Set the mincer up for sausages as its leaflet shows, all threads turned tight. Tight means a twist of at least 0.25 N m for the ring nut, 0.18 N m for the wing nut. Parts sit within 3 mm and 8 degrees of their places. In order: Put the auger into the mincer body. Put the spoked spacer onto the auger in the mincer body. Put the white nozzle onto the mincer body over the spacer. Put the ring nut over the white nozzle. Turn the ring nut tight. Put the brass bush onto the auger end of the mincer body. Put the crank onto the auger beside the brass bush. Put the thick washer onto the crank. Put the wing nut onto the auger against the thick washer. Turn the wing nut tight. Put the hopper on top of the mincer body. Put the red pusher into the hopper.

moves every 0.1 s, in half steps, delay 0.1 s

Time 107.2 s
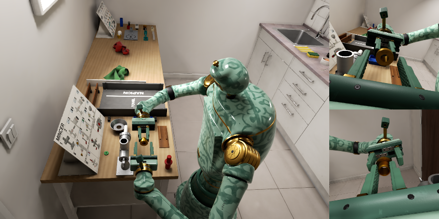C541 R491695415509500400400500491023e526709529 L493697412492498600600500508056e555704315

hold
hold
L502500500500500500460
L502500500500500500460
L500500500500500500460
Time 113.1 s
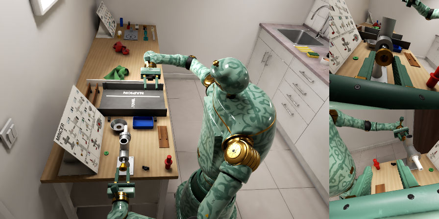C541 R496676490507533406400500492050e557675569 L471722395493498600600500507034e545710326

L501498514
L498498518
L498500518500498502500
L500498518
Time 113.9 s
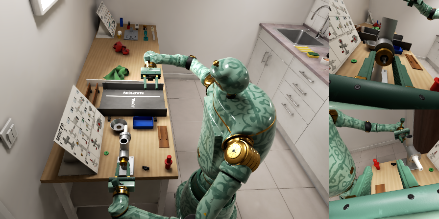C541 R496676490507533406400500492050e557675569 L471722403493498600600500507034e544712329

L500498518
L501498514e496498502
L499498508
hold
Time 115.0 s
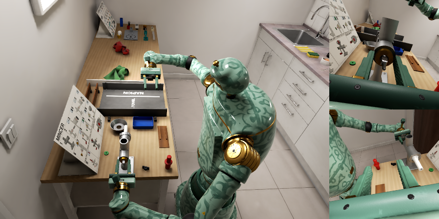C541 R496676490507533406400500492050e557675569 L471722406492499600600500508048e543712329

hold
L501500488
L503500470
L504500450
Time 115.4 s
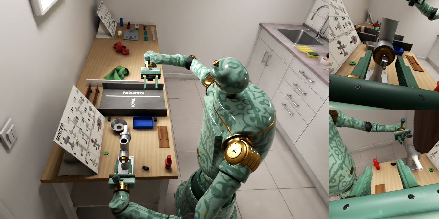C541 R496676491507533406400500492050e557675569 L471722403492499600600500508048e544711328

L505498438
L506498448
L504498472
hold
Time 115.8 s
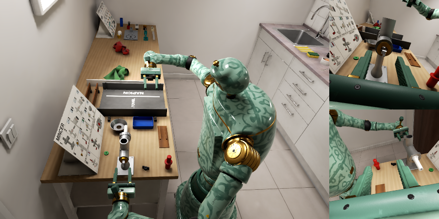C541 R496676490507533406400500492050e557675569 L472722393492499600600500508048e545709325

hold
hold
L497490494495492494496
L491476483487484483500
L485458465480474472500
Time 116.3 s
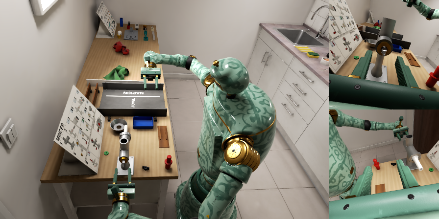C541 R496676490507533406400500492050e557675569 L471721392489502599599497511044e548707321

L476444448477466468500
L470434429477460466500
L467426415481458466500
L466426407485460469500
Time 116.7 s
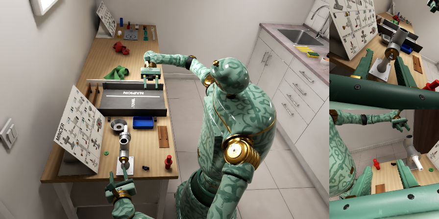C541 R496676490507533406400500492050e557675569 L465709380467523592590478538044e554692309

L464428403486462473500
L464430401488462475500
L462432398488460475500
L462434398488458477500
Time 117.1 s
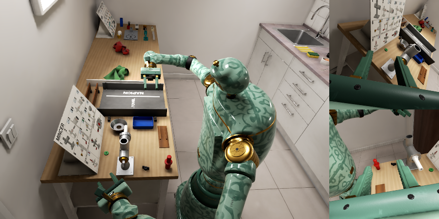C541 R496676490507533406400500492050e557675569 L459696362452538579573468560044e556681304

L463438396490456477500
L465444395492450479500
L466452399492446479500
L469466411490442481500
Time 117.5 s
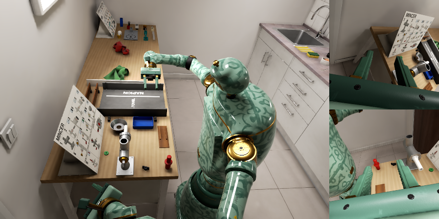C541 R496676490507533406400500492050e557675569 L450682337435554553539463585044e555670303

L476482430491444483500
L484496452493454487500
L492504471495466492500
L497504488496480496500
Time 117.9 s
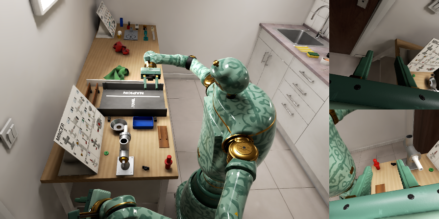C541 R496676490507533406400500492050e557675569 L445678324428564527505465594044e553667304

hold
L500500502
hold
hold
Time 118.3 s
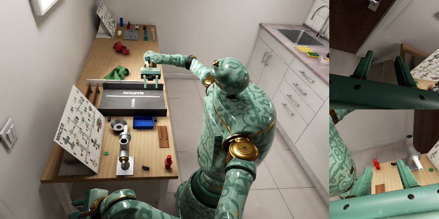C541 R496676490507533406400500492050e557675569 L445679323427566520496467594044e553666304

hold
L502500502
hold
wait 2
B500497498
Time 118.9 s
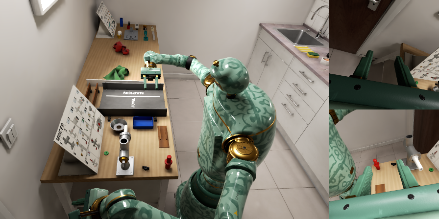C541 R496676490507533406400500492050e557675569 L445679323427566520496467594044e553666304

B500489491
B500478481
B500466471
B500456462
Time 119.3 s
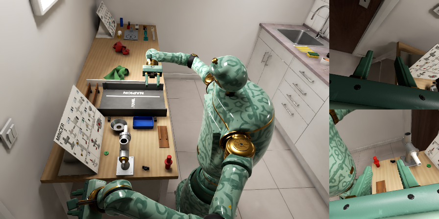C541 R498675504502533406400500498050e563675580 L439679339428566524501466594044e546666315

B500449456
L502498502 B500445453
B499443451
B499444452
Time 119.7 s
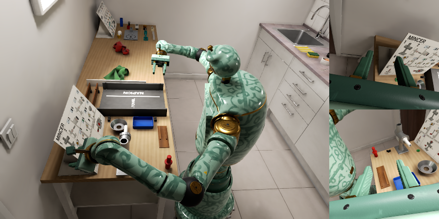C541 R509676541490533406401500511050e583675607 L427679386432566533513467593044e530666347

B500447455
B500453460
B500462468
B500472476
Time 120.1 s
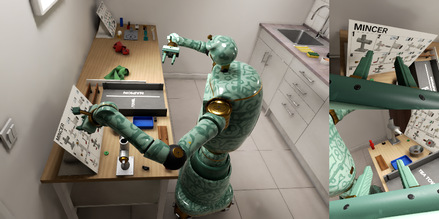C541 R520676569480533408402500522050e599675624 L423679424436566540523467592044e522666370

R501498494502500500500 B500485487
B501494494
B504494494
B508489489
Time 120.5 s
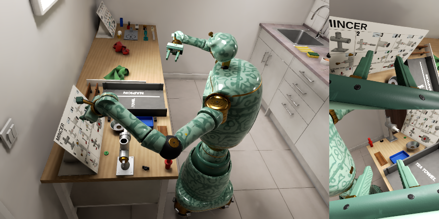C541 R525675577476534409403500525050e608675632 L422679435438566542527467591044e518666382

B513483482
B517477476
B519473472
B522469469
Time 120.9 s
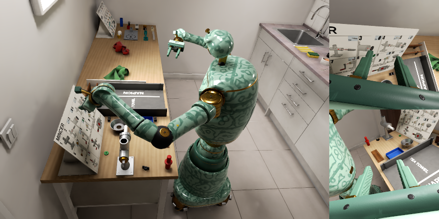C541 R527676592471534410405500531050e612675640 L416679456440566546532467589044e511666395

B524465465
B525463463
B526463462
B526463462
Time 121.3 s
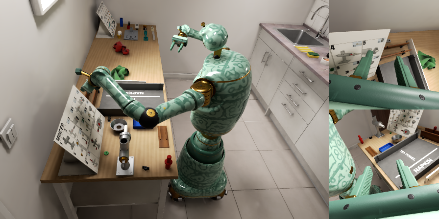C541 R534676621461534414409500542050e625675659 L408679499446566553542467584044e493666429

B525464463
B523467466
B521470470
B517475475
